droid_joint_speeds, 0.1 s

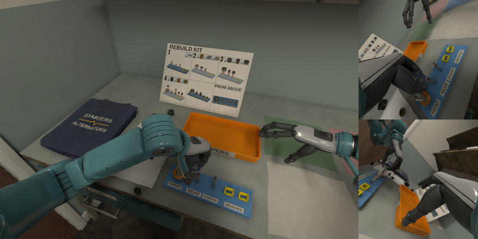R joints 109 34 -143 72 -143 -51 -127, 574 -132 139, 12 56 -82, 18 80 57, 96, tips 15 -12 123, 21 106 124, 4 106 125. L joints 44 28 -46 126 31 -92 34, 446 82 106, 0 0 -100, -89 46 0, 28, tips 15 -25 124, 21 -67 125, 4 -67 125. Torso joints 283. Base. Head 20 41. Camera 157 29 546, 71 26 -66, 34 -94 0

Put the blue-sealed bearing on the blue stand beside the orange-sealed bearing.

[0.01, 0.00, 0.00, 0.01, 0.00, 0.01, 0.00, 0.00, 0.000, 0.000, 0.000, 0.000, 0.000, 0.000, 0.000, 0.000, 0.000, -0.11, -0.04, -0.12, -0.11, -0.19, 0.19, 0.00, 0.87, 0.000, 0.000, 0.000, 0.000, 0.000, 0.000, 0.000, 0.000, 0.000, 0.000, 0.000, 0.000, 0.00, 0.00, 0.00]
